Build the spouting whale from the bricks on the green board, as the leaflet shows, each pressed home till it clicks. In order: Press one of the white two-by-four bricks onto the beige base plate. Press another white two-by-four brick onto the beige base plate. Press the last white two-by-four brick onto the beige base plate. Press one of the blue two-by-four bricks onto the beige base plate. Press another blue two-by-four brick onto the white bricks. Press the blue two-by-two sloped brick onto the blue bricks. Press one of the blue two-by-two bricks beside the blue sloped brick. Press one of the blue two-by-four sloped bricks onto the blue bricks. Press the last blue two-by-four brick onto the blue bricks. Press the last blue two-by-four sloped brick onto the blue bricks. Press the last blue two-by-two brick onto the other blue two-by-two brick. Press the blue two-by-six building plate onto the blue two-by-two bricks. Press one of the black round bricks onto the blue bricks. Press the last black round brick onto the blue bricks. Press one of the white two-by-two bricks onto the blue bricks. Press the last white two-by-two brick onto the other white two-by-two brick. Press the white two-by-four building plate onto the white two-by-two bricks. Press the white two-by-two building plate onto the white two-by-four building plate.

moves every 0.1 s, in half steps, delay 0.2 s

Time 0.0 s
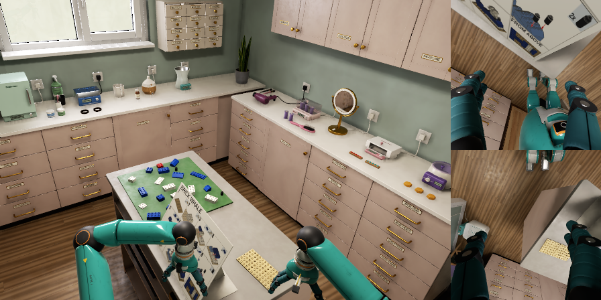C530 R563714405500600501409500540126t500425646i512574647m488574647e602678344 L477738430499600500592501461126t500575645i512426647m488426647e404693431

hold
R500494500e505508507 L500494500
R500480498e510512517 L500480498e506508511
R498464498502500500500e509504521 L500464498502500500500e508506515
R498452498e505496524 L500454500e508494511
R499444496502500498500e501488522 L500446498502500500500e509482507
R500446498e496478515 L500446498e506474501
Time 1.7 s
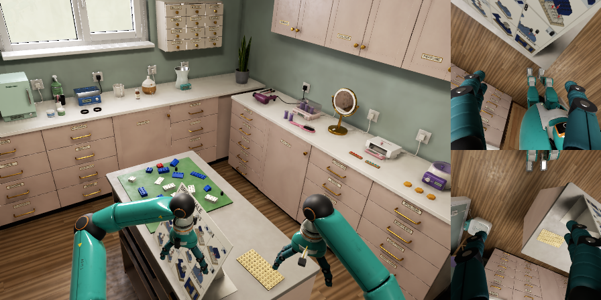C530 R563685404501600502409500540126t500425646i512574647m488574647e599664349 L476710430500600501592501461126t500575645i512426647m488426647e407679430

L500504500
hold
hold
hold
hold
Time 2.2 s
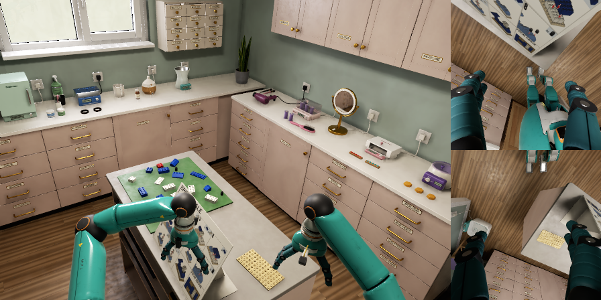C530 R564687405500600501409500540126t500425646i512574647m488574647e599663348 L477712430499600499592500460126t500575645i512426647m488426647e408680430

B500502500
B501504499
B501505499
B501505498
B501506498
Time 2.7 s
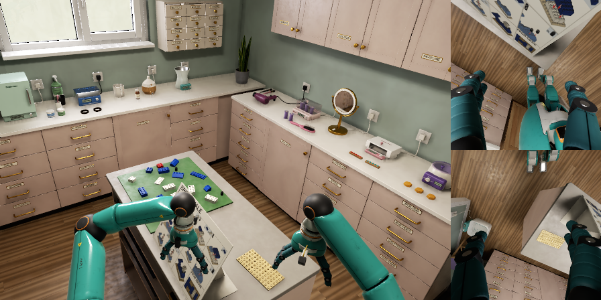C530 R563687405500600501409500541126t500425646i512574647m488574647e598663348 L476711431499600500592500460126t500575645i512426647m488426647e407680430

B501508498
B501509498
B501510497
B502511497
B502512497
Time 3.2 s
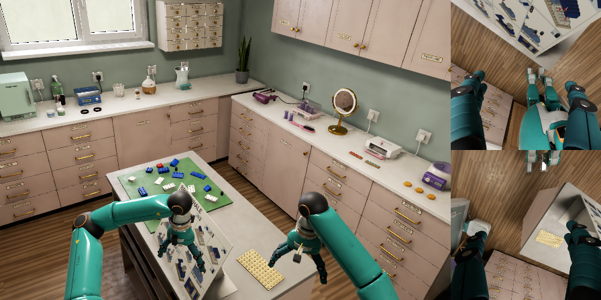C530 R560687407500600501409500541126t500425646i512574647m488574647e595663349 L473711433499600499592500460126t500575645i512426647m488426647e405680433

B502513497
B502515496
B502516496
B502517496
B503518495
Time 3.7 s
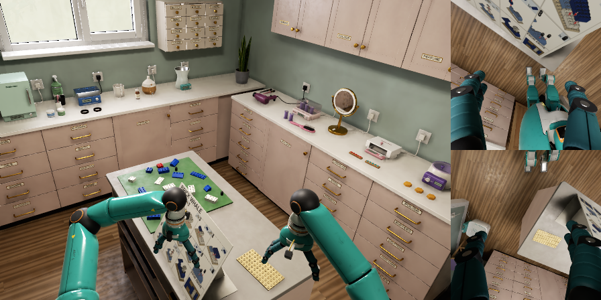C530 R555687410500600501409500542126t500425646i512574647m488574647e590663352 L469711437499600500591500458126t500575645i512426647m488426647e400680437

B503519495
B503520495
B503521495
B503522494
B503523494
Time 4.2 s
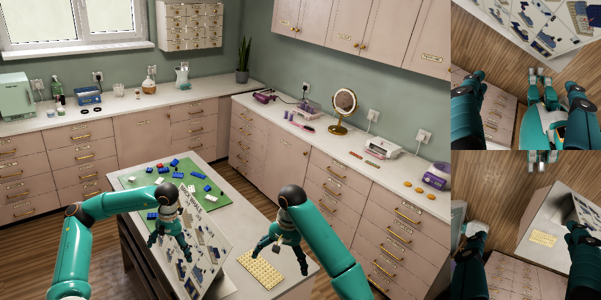C530 R549687413500600501410500544126t500425646i512574647m488574647e582663355 L463711442499600500590500457126t500575645i512426647m488426647e394680444

R500500500 B504524494
B504525494
B504526493
B504527493
B504528493
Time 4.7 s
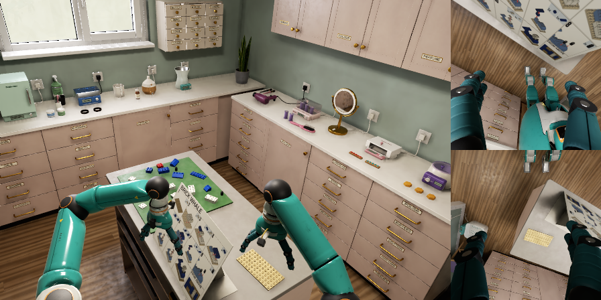C530 R539687419500600501411500546126t500425646i512574647m488574647e572663360 L454711450499600500589500455126t500575645i512426647m488426647e386680453

B504529493
B505529492
B505530492
B505530492
B505532492
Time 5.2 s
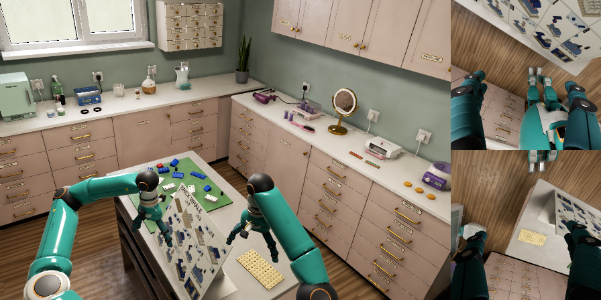C530 R529687425500600501412500548126t500425646i512574647m488574647e560663365 L445711458499600500588500453126t500575645i512426647m488426647e377680464

B505533491
B505533491
B505534491
B505535491
B505535491
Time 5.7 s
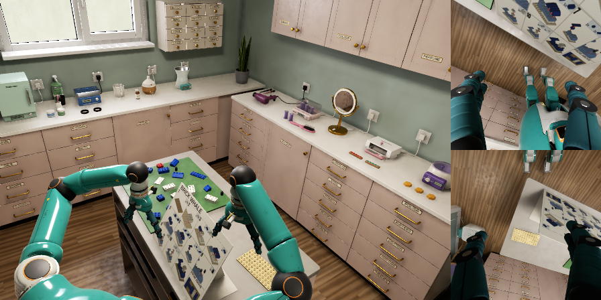C530 R517687434500600501414500551126t500425646i512574647m488574647e546663372 L434711470499600500586500449126t500575645i512426647m488426647e367680476

B505536491
B506536491
B506537490
B506537490
B506538490
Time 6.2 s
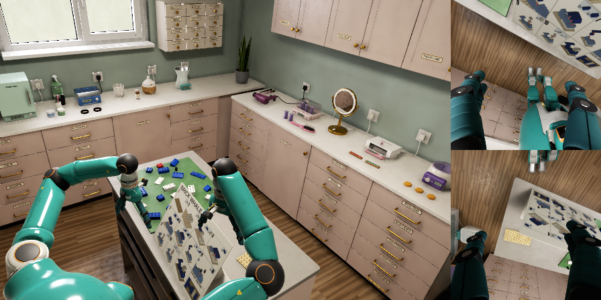C530 R504687443500600501416500554126t500425646i512574647m488574647e532663380 L423711482499600500584500447126t500575645i512426647m488426647e356680491

B506539490
B506539490
B506540490
B506540490
B506540490
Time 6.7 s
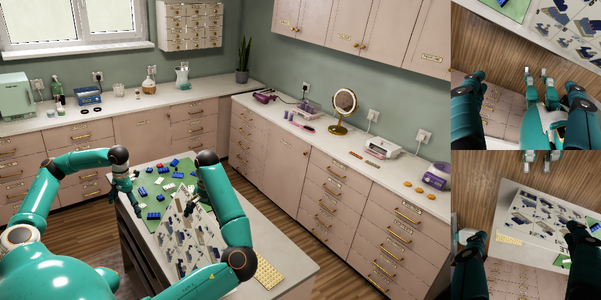C530 R493687452500600501418500557126t500425646i512574647m488574647e516663390 L412711494499600500583500444126t500575645i512426647m488426647e345680507

B506540490
B506541489
B506541489
B506541489
B507542490
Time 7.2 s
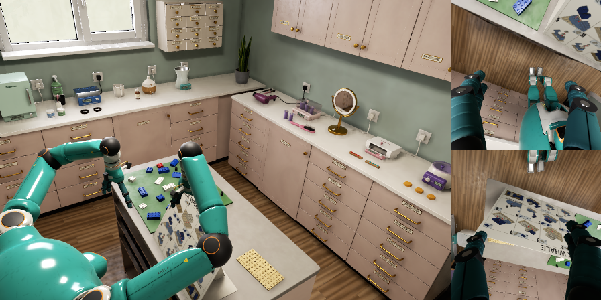C530 R478687465500600501421500561126t500425646i512574647m488574647e501663400 L399711510499600500580500440126t500575645i512426647m488426647e333680524

B507542490
B506541489
B506541489
B506542489
B507542489
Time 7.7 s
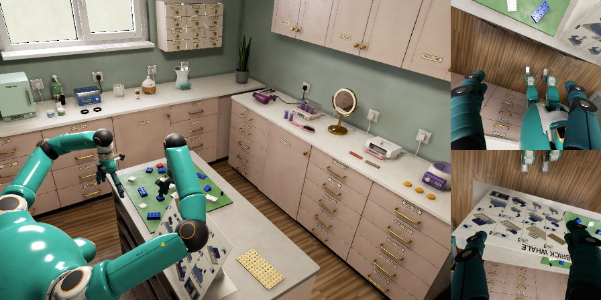C530 R465687477500600501423500564126t500425646i512574647m488574647e485663412 L388711525499600500578500437126t500575645i512426647m488426647e323680542

B507542489
B507542489
B506542489
B506541490
B506542490
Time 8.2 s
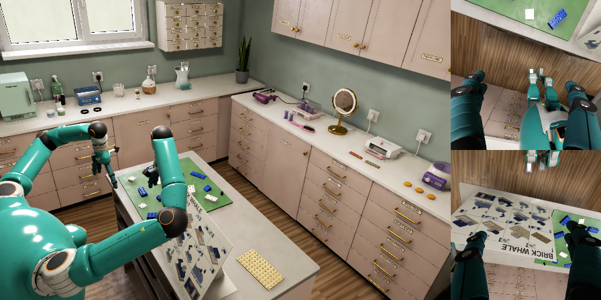C530 R452687490500600501426500567126t500425646i512574647m488574647e469663424 L377711542499600500575500434126t500575645i512426647m488426647e313680561

B506541489
B506541489
B507541489
B507540490
B506540490
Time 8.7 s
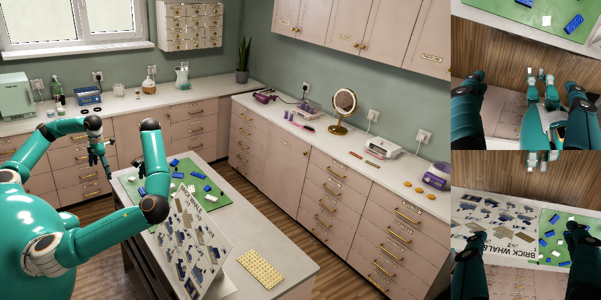C530 R441687502500600501428500570126t500425646i512574647m488574647e454663437 L368711556499600500572500431126t500575645i512426647m488426647e303680579

B506540490
B506540490
B506539490
B506539490
B506538490
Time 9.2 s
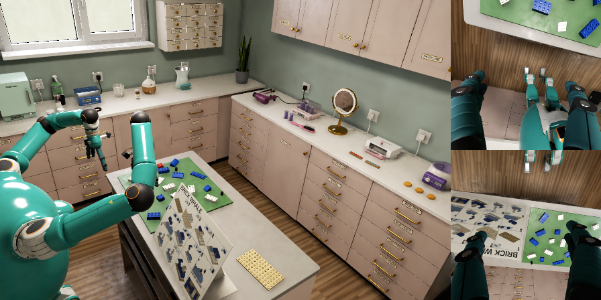C530 R428687517500600501431500573126t500425646i512574647m488574647e440663450 L358711574499600500570500428126t500575645i512426647m488426647e295680598

B506537490
B505537490
B505537490
B506536491
B506535491
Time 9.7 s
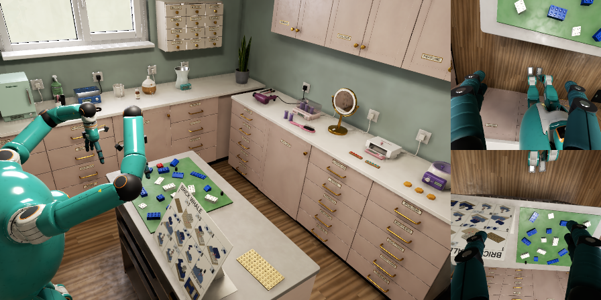C530 R418687530500600501434500575126t500425646i512574647m488574647e428663462 L350711589499600500567500426126t500575645i512426647m488426647e288680616

B505535491
B505534491
B505533491
B505533492
B505532492
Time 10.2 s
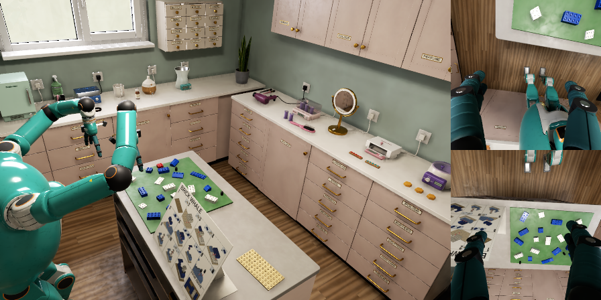C530 R409687542501600501437500577126t500425646i512574647m488574647e416663474 L343711604499600500564500423126t500575645i512426647m488426647e282680633

B505531492
B504530492
B504529493
B504529493
B504528493
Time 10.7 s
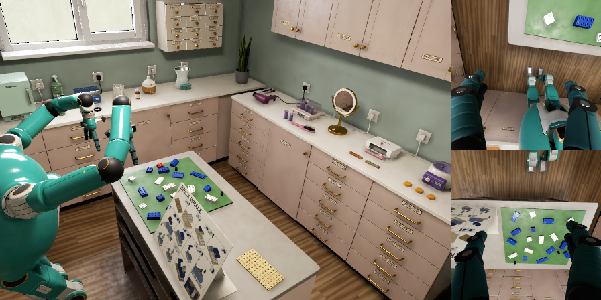C530 R402687554501600501439500579126t500425646i512574647m488574647e407663486 L338711617499600500562500421126t500575645i512426647m488426647e277680648

B504527493
B504526493
B504525493
B504524494
B504523494
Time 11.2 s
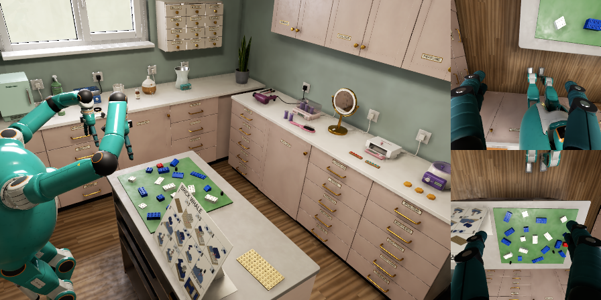C530 R395687563501600501441500581126t500425646i512574647m488574647e398663496 L333711629499600500560500420126t500575645i512426647m488426647e273680662

B503522494
B503521494
B503520495
B503519495
B503517496
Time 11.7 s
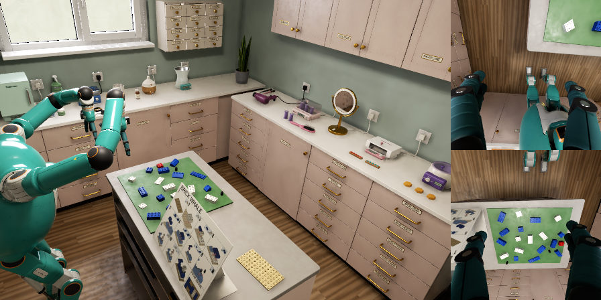C530 R390687572501600501443500582126t500425646i512574647m488574647e392663504 L330711638499600500558500418126t500575645i512426647m488426647e271680673

B502516496
B502516496
B502515496
B502514496
B502512497
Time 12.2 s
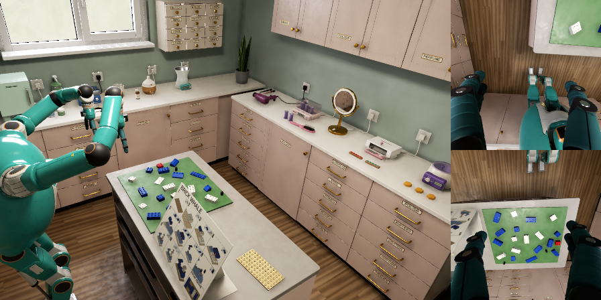C530 R387687577501600501444500583126t500425646i512574647m488574647e387663511 L327711645499600500557500418126t500575645i512426647m488426647e269680681

B502511497
B502510498
B501509498
B501508498
L500500500 B501507498
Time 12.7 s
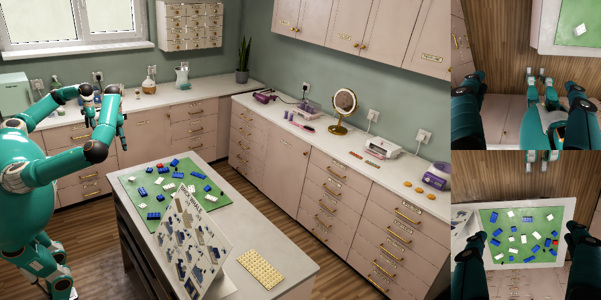C530 R384687583501600501445500584126t500425646i512574647m488574647e384663515 L325711651499600500556500417126t500575645i512426647m488426647e267680688

B501505498
B500504499
B500503499
hold
hold
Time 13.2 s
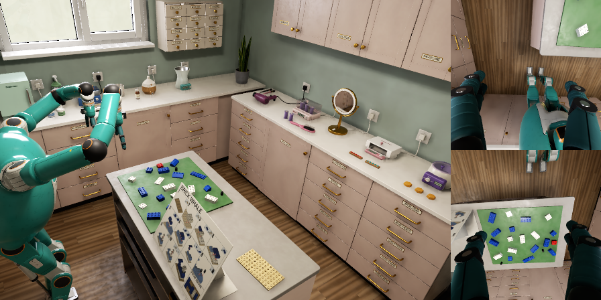C530 R383687585501600501446500584126t500425646i512574647m488574647e382663518 L325711653499600500555500417126t500575645i512426647m488426647e267680691

B500502499
B500504498
B501506495
B501508493
B500510491
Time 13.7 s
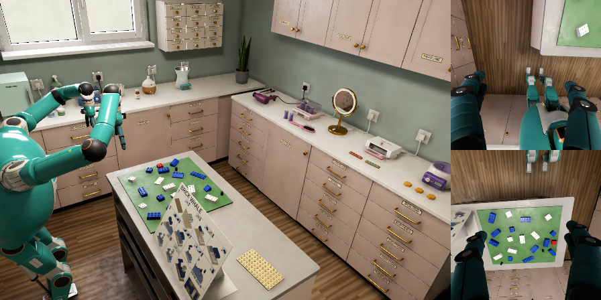C530 R383687585501600501446500584126t500425646i512574647m488574647e381663518 L324711654499600500555500416126t500575645i512426647m488426647e267680692

B500512489
B501514487
B501517485
B501519483
B501521481
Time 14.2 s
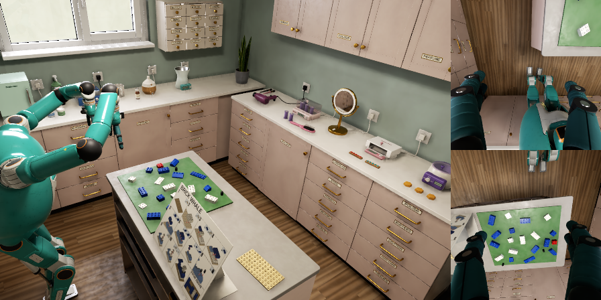C530 R380687586501600501450499586126t500425646i512574647m488574647e377663519 L325711657499600500551500414126t500575645i512426647m488426647e269680696

B501522480
B501524478
B501526477
B502529475
B502530473
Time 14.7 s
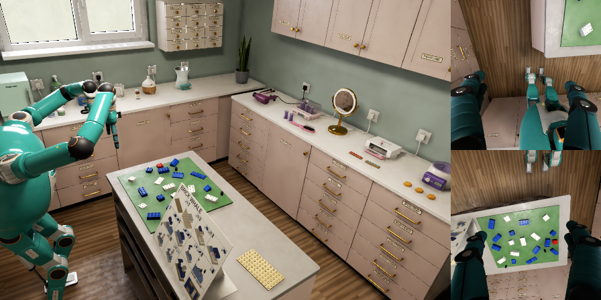C530 R376687587501600501456499590126t500425646i512574647m488574647e368663521 L326711663499600500545500411126t500575645i512426647m488426647e273680706

B502531472
B502532471
B502534470
B502535469
B502536468
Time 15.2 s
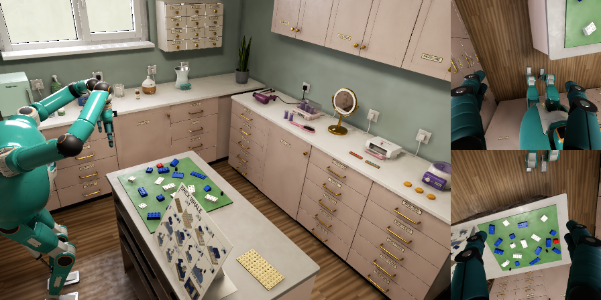C530 R371687590501600501465499594126t500425646i512574647m488574647e355663525 L329711670499600500536500407126t500575645i512426647m488426647e280680719

B502538466
B502538466
B503539465
B503539465
B503540464
